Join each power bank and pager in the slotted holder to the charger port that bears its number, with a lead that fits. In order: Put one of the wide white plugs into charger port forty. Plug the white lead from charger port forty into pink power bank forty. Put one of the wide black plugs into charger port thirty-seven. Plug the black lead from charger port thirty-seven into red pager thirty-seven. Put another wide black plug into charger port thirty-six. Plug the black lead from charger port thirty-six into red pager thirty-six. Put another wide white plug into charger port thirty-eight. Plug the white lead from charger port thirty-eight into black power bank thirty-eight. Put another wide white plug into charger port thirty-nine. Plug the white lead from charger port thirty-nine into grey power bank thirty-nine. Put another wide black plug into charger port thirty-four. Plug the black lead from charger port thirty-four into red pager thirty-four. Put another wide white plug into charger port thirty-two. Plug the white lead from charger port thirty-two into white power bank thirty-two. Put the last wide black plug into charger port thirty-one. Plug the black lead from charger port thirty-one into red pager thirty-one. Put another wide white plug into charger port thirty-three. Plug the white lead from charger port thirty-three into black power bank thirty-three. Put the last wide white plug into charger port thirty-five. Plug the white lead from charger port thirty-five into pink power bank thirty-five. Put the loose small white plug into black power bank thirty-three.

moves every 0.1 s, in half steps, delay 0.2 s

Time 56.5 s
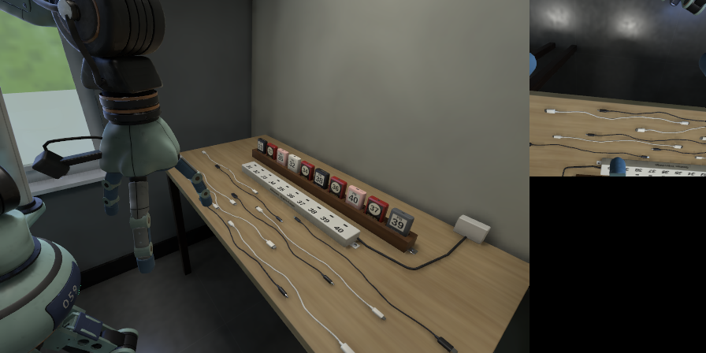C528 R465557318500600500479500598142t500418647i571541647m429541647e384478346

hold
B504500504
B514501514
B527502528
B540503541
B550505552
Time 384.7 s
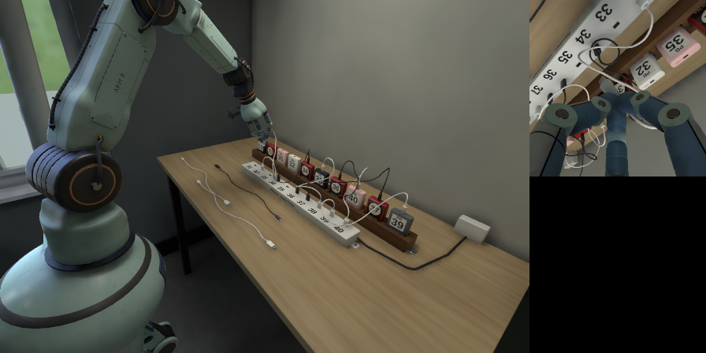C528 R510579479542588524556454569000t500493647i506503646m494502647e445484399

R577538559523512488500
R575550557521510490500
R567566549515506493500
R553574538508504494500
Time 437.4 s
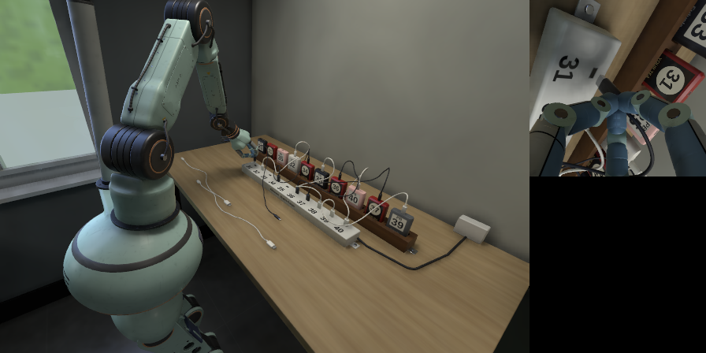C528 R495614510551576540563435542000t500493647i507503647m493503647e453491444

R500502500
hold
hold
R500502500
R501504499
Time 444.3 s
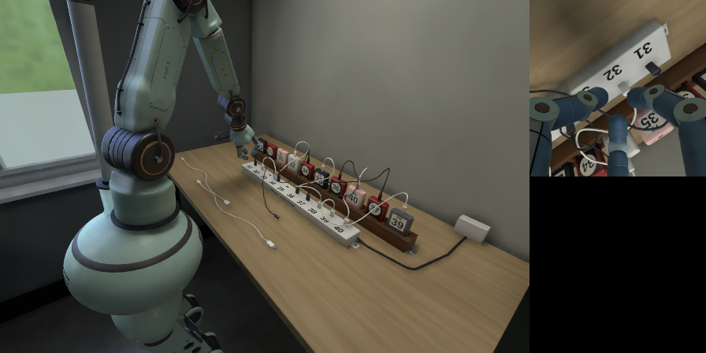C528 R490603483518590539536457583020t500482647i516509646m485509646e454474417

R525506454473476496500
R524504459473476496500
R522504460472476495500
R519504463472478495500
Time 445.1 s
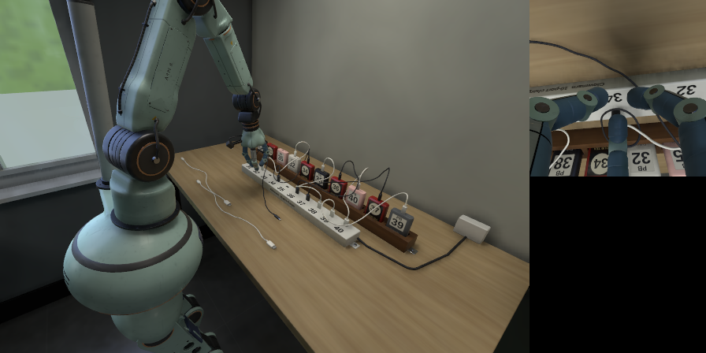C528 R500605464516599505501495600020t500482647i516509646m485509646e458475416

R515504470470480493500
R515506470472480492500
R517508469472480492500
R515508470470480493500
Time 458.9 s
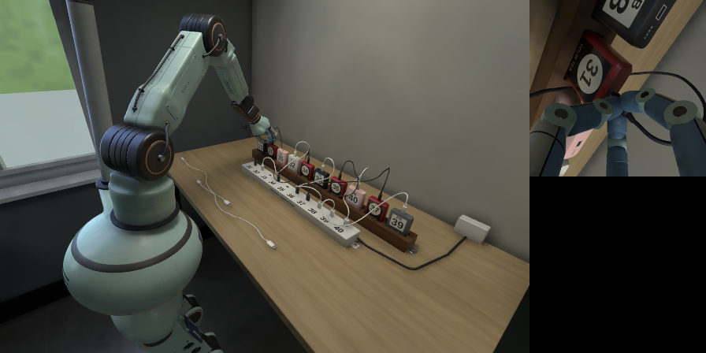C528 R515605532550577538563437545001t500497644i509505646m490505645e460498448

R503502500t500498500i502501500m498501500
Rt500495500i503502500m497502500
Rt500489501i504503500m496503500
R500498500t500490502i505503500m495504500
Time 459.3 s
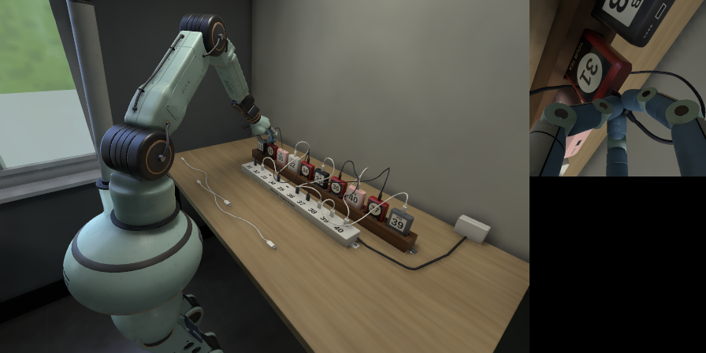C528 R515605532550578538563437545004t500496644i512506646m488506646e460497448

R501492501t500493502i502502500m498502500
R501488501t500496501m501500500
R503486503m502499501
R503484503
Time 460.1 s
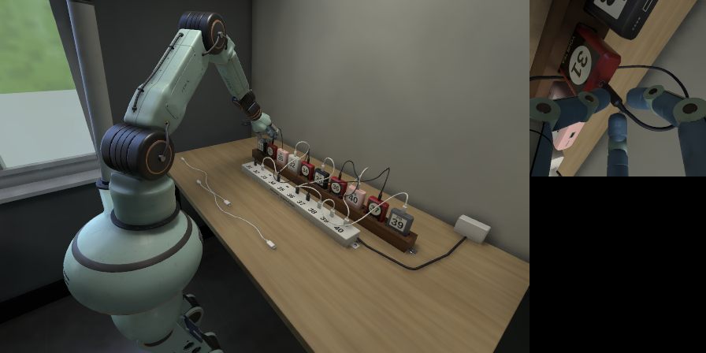C528 R515601532550578538564437545018t500484646i515509646m486508647e460496447

Rt500505500i497498501m505497500
Rt500506500
Rt500506500i496498500m505497500
Rt500506500i495497500m505497500
Rt500506500i495497500m505497500
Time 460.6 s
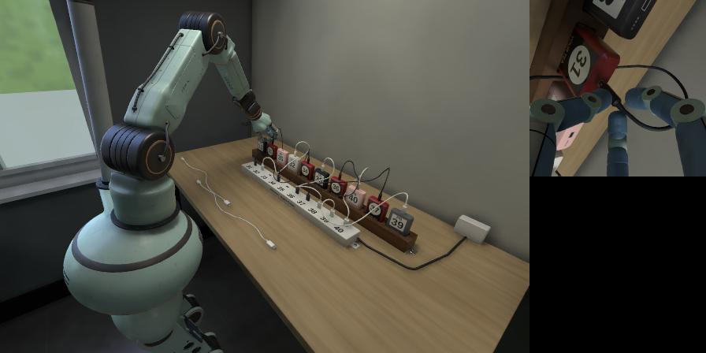C528 R516601532550578538564437545012t500487647i514508647m489506647e460496447

Rt500506500i495497500m506497500
Rt500500499i494497499m501499499
Ri493496499
R500502500i493496499
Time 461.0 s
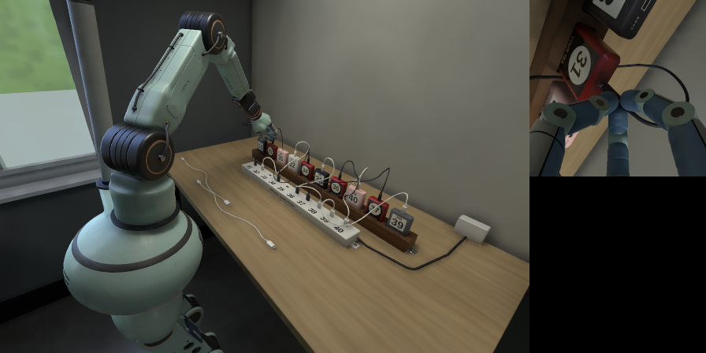C528 R516601532550578538564437545003t500492648i510506648m492505648e460496447

Rt500509497i491495494m512493494
Rt500509497
hold
hold
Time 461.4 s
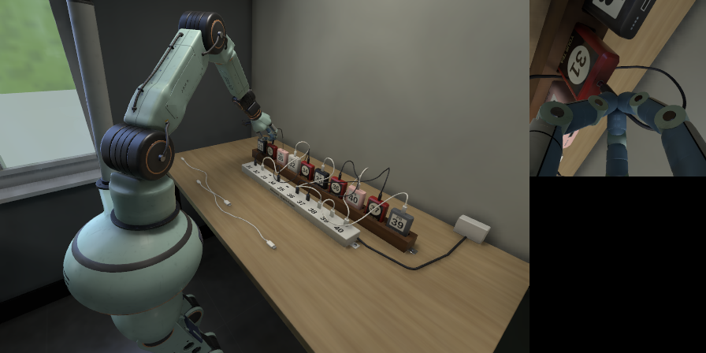C528 R515601532550578538563437545000t500493646i506504648m492504648e460496447

hold
hold
hold
R500504500
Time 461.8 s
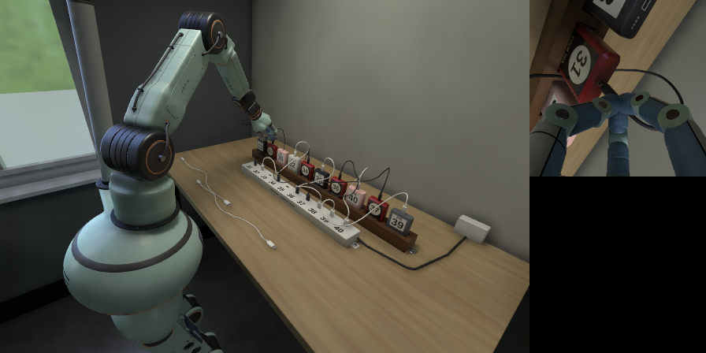C528 R515601532550578538564437545000t500495646i506504646m493505648e460496447

R499506499
R497510497
R494512497
R494514497
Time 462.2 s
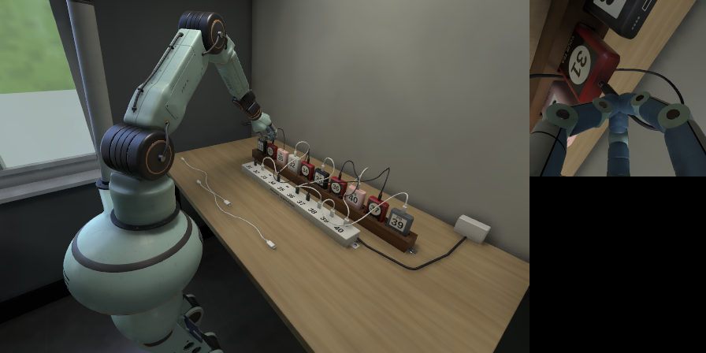C528 R515601532550578538563437545000t500495646i506504647m493505648e460496447

R499516499
R499520499
R501522499
R500526497
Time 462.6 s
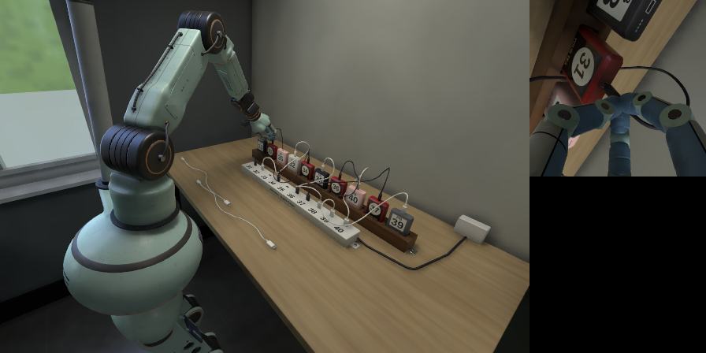C528 R515602532551577538563437545000t500497645i507506647m493507648e460496447

R500528497
R500524497
R500524500
R500524503
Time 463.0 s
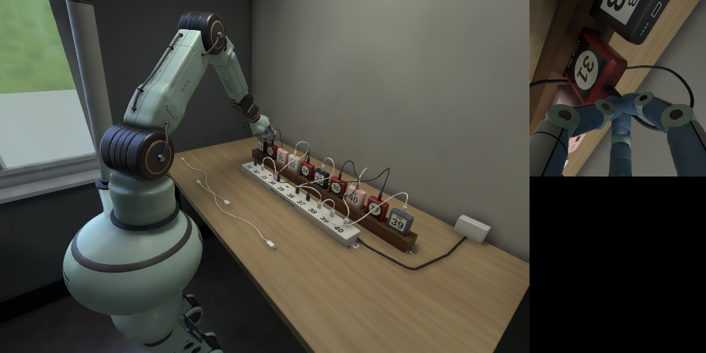C528 R514603531551577539563436545000t500498645i507507647m493508649e460497447

R503524503
R504522504
R504520501
R503514500
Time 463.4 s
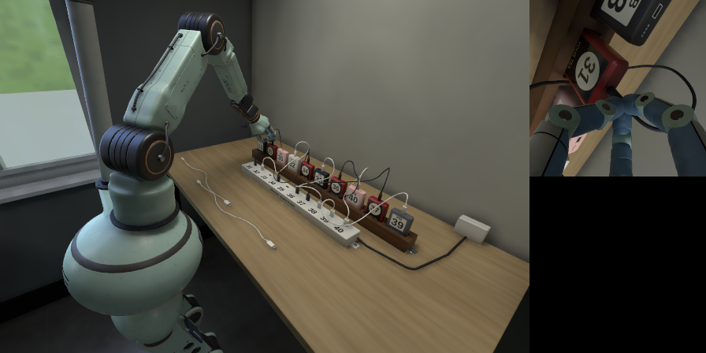C528 R514603531551577539563436544000t500499644i507508647m493509649e460497448

R503506500
R503498500
R501496501
R501496501
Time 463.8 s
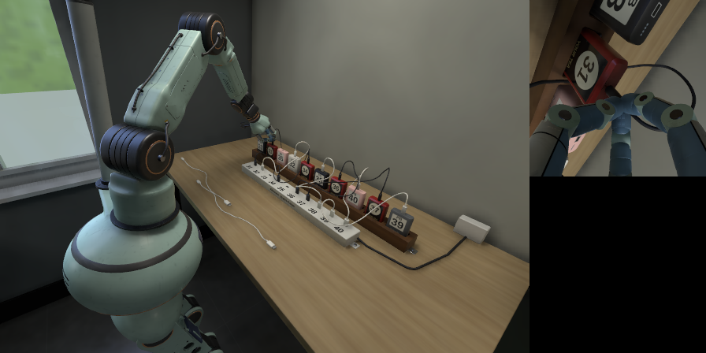C528 R514603531551577538563437545000t500497645i507505647m493507648e460496447

hold
hold
hold
R500502500
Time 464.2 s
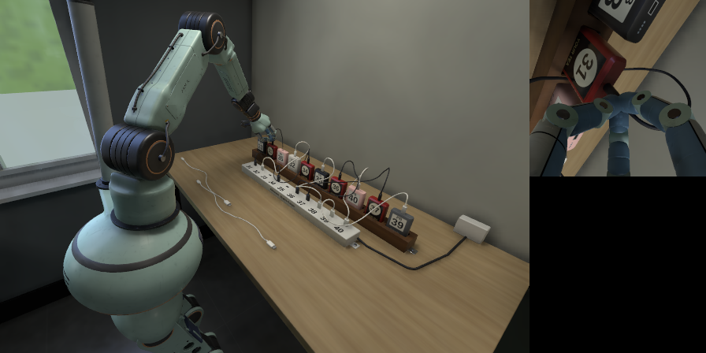C528 R515602532550578538564437545000t500496646i507504647m493505648e460496447

hold
hold
hold
hold
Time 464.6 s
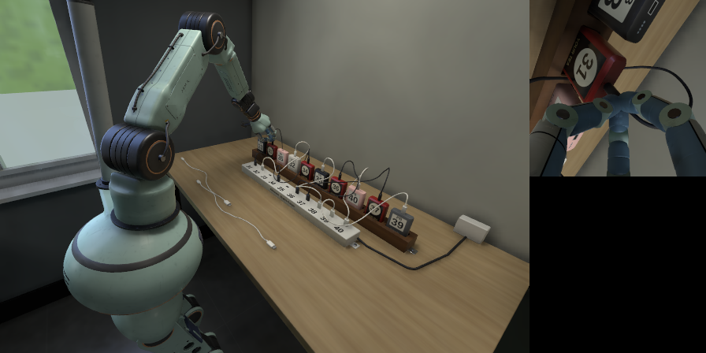C528 R515602532550578538563437545000t500495646i508504647m494504648e460496447

Rt500504498
Rt500501499i495497497m505496496
Rt500494500i501501499m498500498
Rt500490500i505503499m493503499
Rt500491501i505504500m492504500
Ri505504500m493504500
Ri502502501m497502501
hold
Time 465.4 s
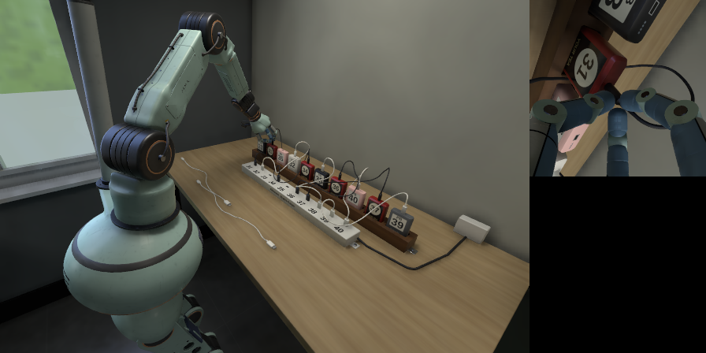C528 R515603532550578538564437545011t500486646i512507646m489506646e460496447

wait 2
R499500499
R497498497
R496494496
R490486493
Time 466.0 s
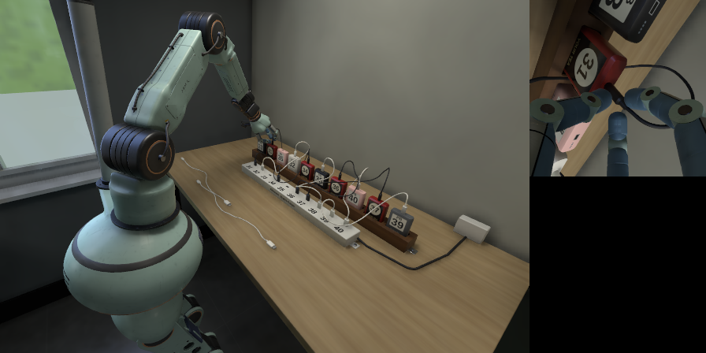C528 R514602531550578538564437545014t500485647i513508647m487508647e460496447

R486476489
R477464483
R471456478
R469450475492494500500
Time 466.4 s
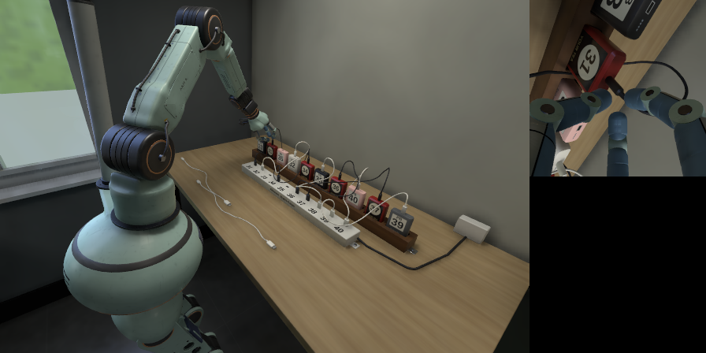C528 R511597529550578538563437545014t500485647i513508647m487508647e457492443

R469448475482486502500
R464446474477482503500
R457442469473478505500
R450448465470478505500
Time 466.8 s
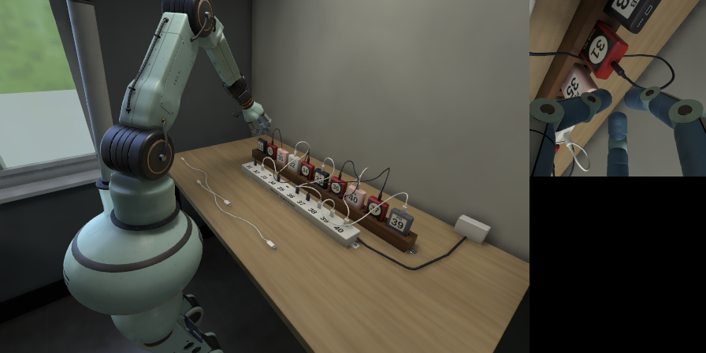C528 R505587524547581535560442554014t500485647i513508647m487508647e454486437

R447454462470476505500
R446466461470476505500
R441472460470476505500
R440480458470478505500
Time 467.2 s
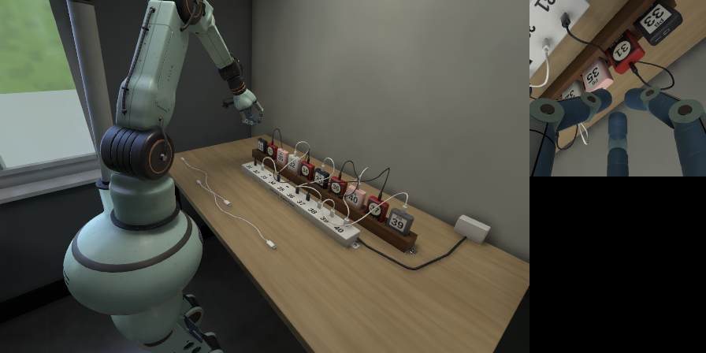C528 R493576515539589523549458577014t500485647i513508647m487508647e448478427

R441486457469478503500
R449494458469476503500
R456500460472476503500
R463510461472478503500
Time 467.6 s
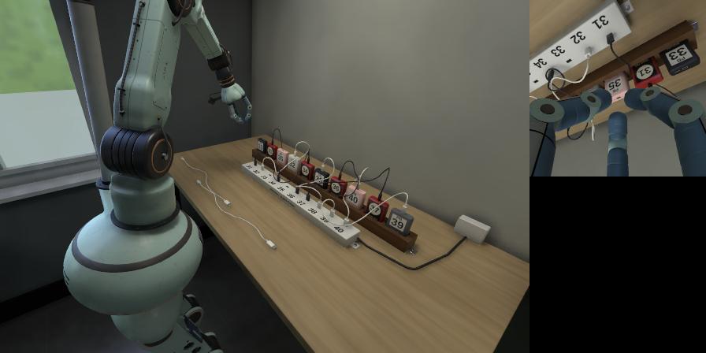C528 R481573507535593512537475589014t500485647i513508647m487508647e445476424

R468516461470478505500
R478520462470478505500
R484522462469476503500
R487528465472476503500
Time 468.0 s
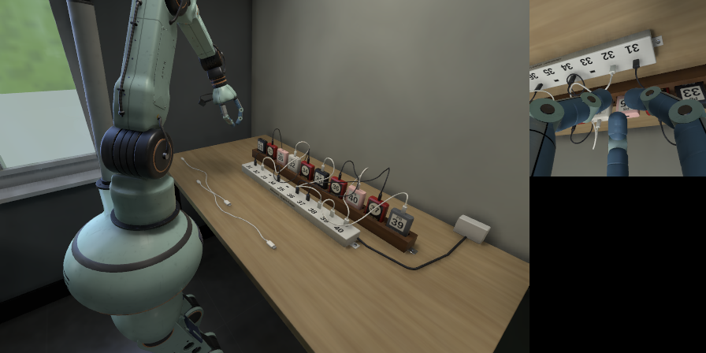C528 R473575498531595497521496598014t500485647i513508647m487508647e443475423

R491532466472478503500
R495534465472478503500
R497536463470476505500
R497536463472476503500
